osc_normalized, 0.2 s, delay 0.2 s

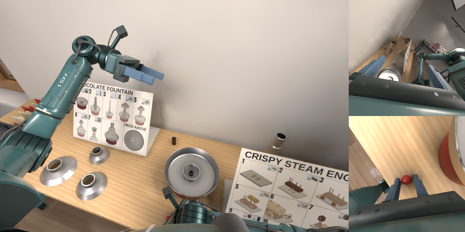R 273 90 797, 14 36 -92, 92 -38 -1, 35. L 491 199 1212, 3 -96 -27, -91 -14 39, 110. Base. Head 17 41. Camera 110 25 1432, 72 22 -66, 29 -96 0

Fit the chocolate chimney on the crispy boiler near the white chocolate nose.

[0.000, 0.000, 0.000, 0.000, 0.000, 0.000, 0.55, 0.000, 0.000, 0.000, 0.000, 0.000, 0.000, -1.00, 0.000, 0.000, 0.000, 0.000, 0.000]
